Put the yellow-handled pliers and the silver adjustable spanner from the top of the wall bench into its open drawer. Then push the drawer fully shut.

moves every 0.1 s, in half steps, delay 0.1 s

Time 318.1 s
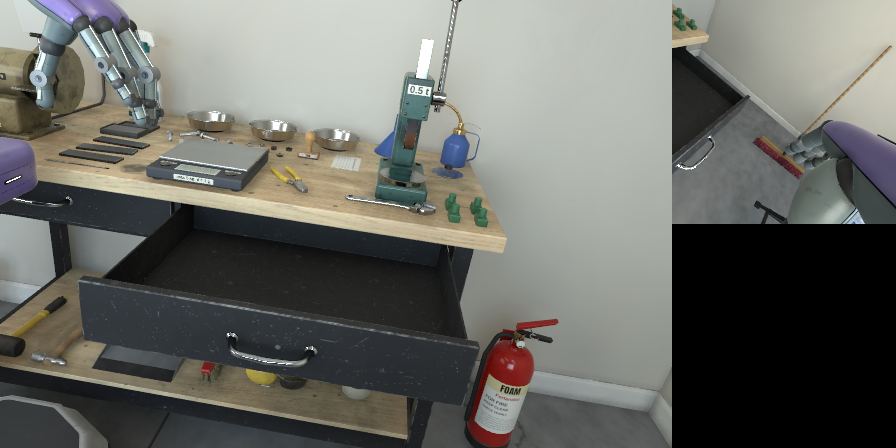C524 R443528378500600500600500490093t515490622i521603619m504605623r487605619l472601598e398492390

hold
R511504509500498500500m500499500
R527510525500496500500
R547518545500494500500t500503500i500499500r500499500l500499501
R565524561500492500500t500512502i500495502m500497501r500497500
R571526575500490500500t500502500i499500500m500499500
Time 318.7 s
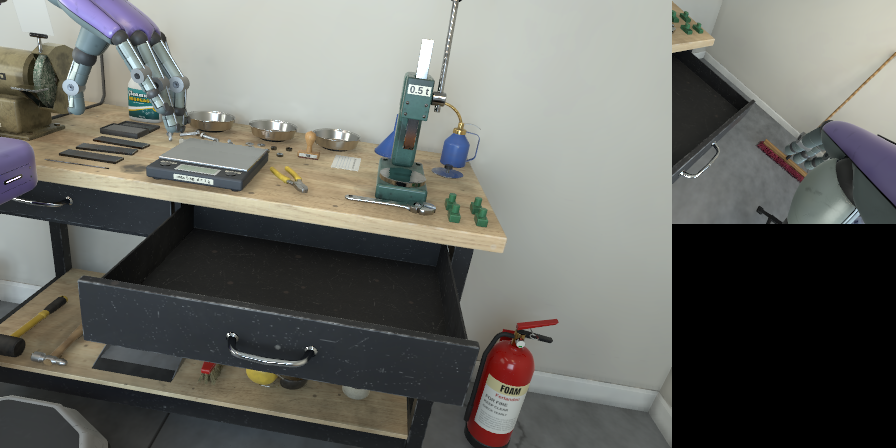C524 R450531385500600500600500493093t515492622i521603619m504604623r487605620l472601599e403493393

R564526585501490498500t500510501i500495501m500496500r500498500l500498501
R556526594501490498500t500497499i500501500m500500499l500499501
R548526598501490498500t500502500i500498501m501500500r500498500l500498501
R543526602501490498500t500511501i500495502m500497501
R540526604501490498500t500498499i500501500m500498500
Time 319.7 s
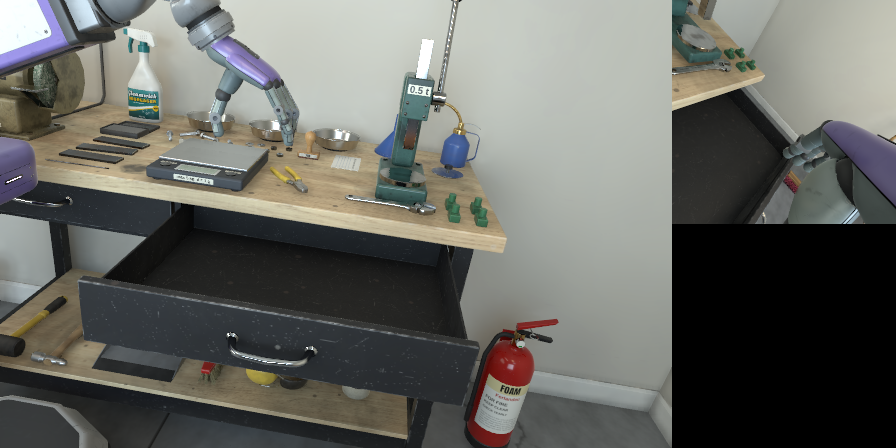C524 R475546440500600499599500512086t515498622i521598621m504599623r488599620l472599600e425506434

R505526610501490498500i500498501m500498500r500498500l500499501
R501526613501490498500t500504500i500497501m500499500l500498501
R496528612502488501500t501517500i500491502m500495500r500497500l501496502
R491528609502488501500t500501500i500498501m500498500l500499500
R485528607503488499500t500501500i500498501m500499500r500497500l500498501
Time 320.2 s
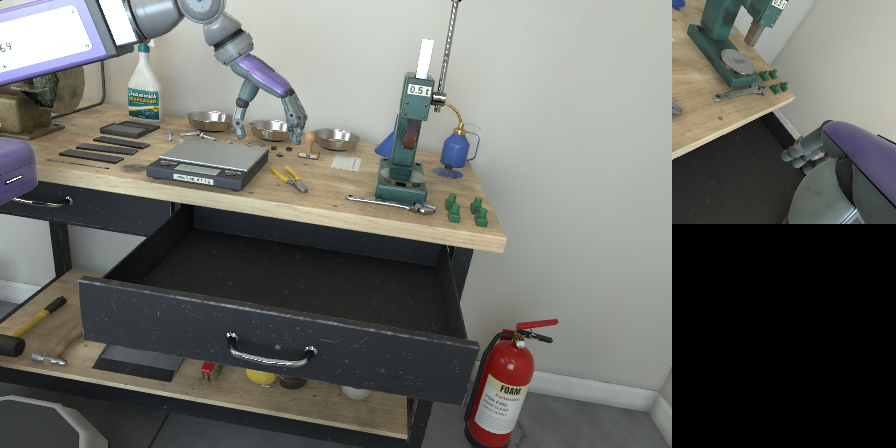C524 R475554469499600499598501522069t515509623i521591622m504596623r488596620l472596602e425511455

R481530607501490498500t500492500i500502500m500498500l500498501
R477532605501488498500t500496499i499500500m500501500r500501500l501500500
R482532605502488501500t500499499i499500500m500497500r500498500l500502499
R492530604502488501500t500503500i500497501m500499500r500497500l500501500
R505532606503488499500t501516500i500491501m500496500l500496502
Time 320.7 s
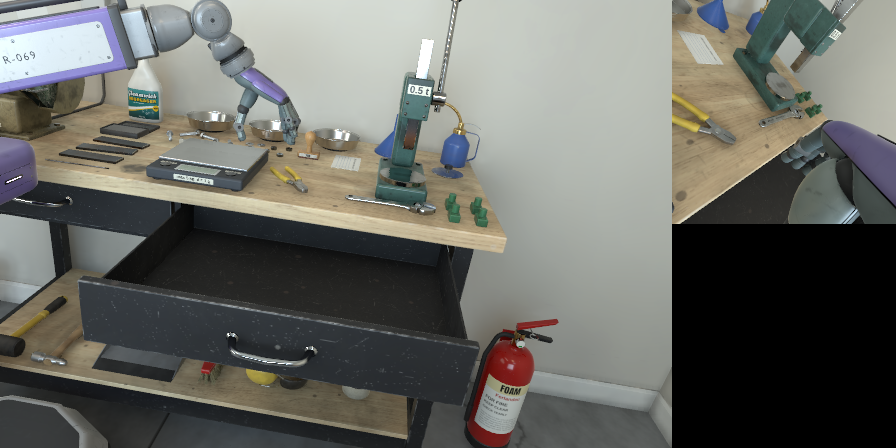C524 R471561495500600499595501530076t515503622i520592622m504595623r488594620l472596601e423517472

R518530605503488499500t500501500i501499500m500498500r500499500l500497501
R523528603503488499500t500498500i500499500m500500499r500498500l500496502
R524528606502488501500t500501500i500498501m500498500r500497500l500497501
R525528605503490499500t500498500i500500501m500499500r500499500l500499500
R524528602501490498500i500499500m500499500r500498500l500498501
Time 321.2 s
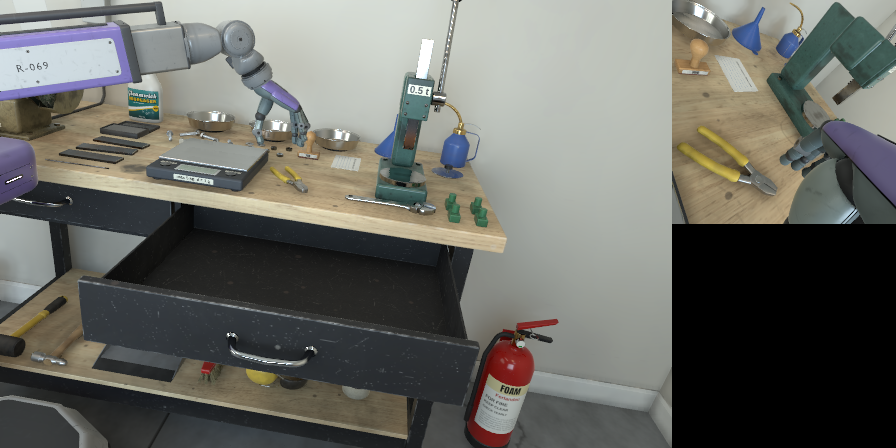C524 R475570523499600499591501540066t515508622i521587623m504592623r488590620l472591604e430523493

R522524588501490498500t500506499i500496500m500497500
R516518567502492501500t500499500i500501500m500498500r500499500l500503499
R510510540t500502500i500499500l500501499
R505502515501498498500t500496500i500503500m500498500l500499500
hold
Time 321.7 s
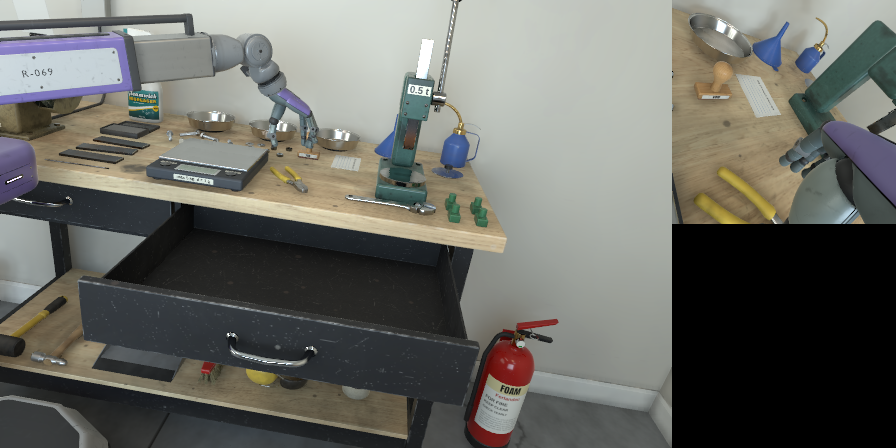C524 R480575541499600500589501546064t515509622i521586623m504590623r488589620l472592603e437528510

Rt500498500
hold
hold
hold
R498496496
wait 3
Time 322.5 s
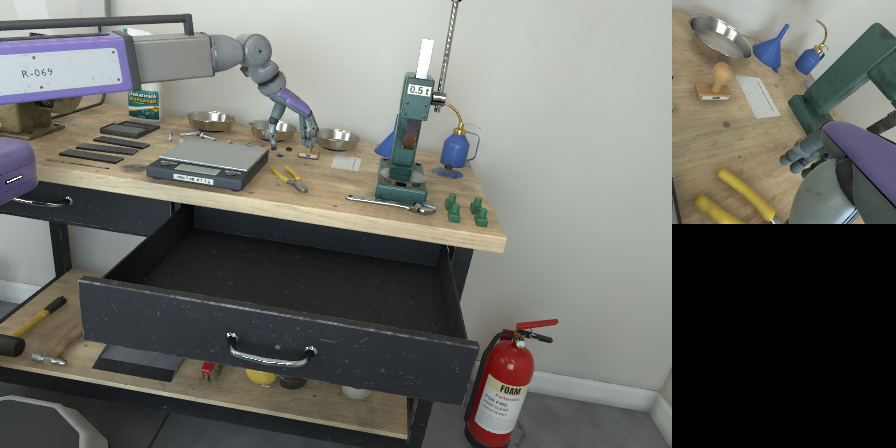C524 R480575541500600500589500547066t515507622i521588623m504588623r488589620l472589604e436528510

R500518493500502500500
R500540488
R503560485502504501500
R503568485
R502562489500502500500
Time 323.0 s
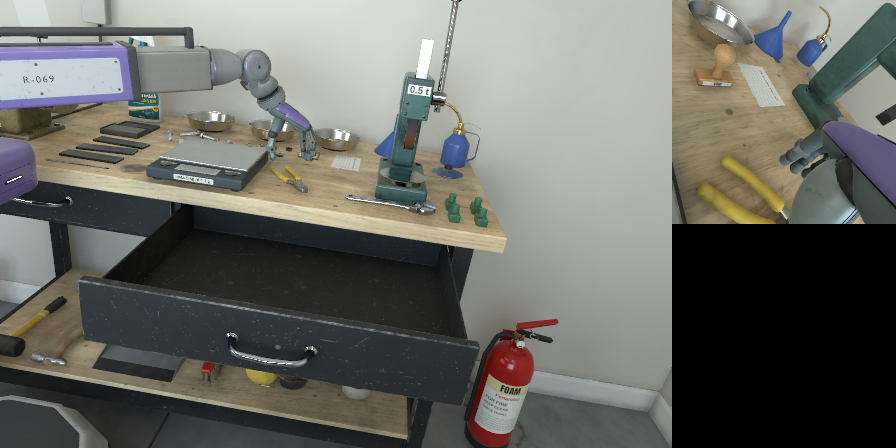C524 R480586539500600500590500544066t515507622i521588623m504588623r488589620l472589604e437537508

R499546494
R498532496
R499528497
R499516497
hold
